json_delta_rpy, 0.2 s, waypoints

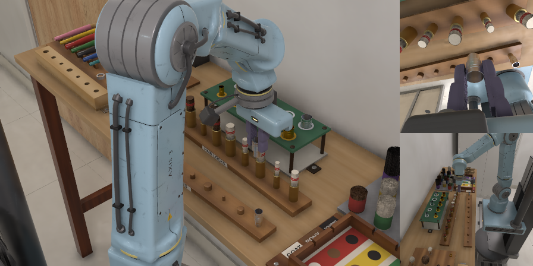R 382 126 124, 0 -1 -100, 0 -100 1, 18. Base. Camera -193 -477 765, 48 64 -60, 78 -63 -5

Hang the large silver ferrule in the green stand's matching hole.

{"arm": {"position": {"x": 49.1, "y": 21.0, "z": 12.8}, "rotation": {"roll": 0.2, "pitch": -0.1, "yaw": 0.0}, "grip": 0.17}, "base": {"forward": 0.0, "left": -0.1, "turn_left": 0.0}}
